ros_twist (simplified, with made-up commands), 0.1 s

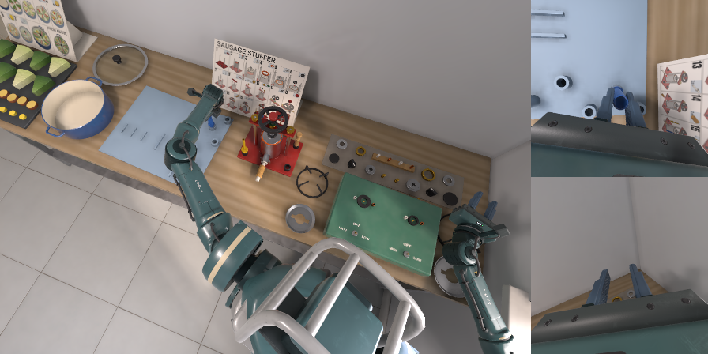R 629 -282 331, 99 -6 -10, -6 -100 0, 35. L 429 711 109, 0 34 -94, 100 1 1, 20. Base. Camera 48 126 1081, 29 20 -93, 61 -79 2

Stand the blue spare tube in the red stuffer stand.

right_twist: {linear: {x: 0.000, y: 0.000, z: 0.000}, angular: {x: 0.00, y: 0.00, z: 0.00}}
right_gripper: {position: 0.035}
left_twist: {linear: {x: 0.000, y: 0.000, z: 0.061}, angular: {x: 0.00, y: 0.00, z: 0.00}}
left_gripper: {position: 0.000}
cmd_vel: {linear: {x: 0.000, y: 0.000}, angular: {z: 0.00}}
